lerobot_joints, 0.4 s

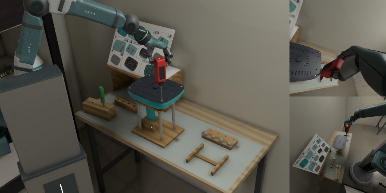R joints 104 14 104 25 -5, -64 -548 479, -5 1 -100, -18 -98 0, 36, tips 18 23 124, 21 74 126, 4 76 126. Torso joints 716. Base. Camera -1278 78 1194, 77 -34 -54, -45 -89 -7
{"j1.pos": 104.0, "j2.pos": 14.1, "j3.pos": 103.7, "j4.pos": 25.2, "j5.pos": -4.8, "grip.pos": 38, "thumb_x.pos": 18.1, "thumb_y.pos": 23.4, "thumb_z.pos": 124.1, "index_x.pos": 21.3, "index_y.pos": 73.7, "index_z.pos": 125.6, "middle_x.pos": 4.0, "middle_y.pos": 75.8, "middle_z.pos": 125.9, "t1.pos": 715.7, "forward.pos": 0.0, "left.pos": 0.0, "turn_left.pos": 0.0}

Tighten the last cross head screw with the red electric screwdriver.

{"j1.pos": 104.0, "j2.pos": 14.6, "j3.pos": 104.1, "j4.pos": 24.8, "j5.pos": -4.9, "grip.pos": 18, "thumb_x.pos": 30.8, "thumb_y.pos": 51.1, "thumb_z.pos": 114.2, "index_x.pos": 20.3, "index_y.pos": 58.3, "index_z.pos": 122.6, "middle_x.pos": 3.7, "middle_y.pos": 67.3, "middle_z.pos": 124.5, "t1.pos": 715.2, "forward.pos": 0.0, "left.pos": 0.0, "turn_left.pos": 0.0}
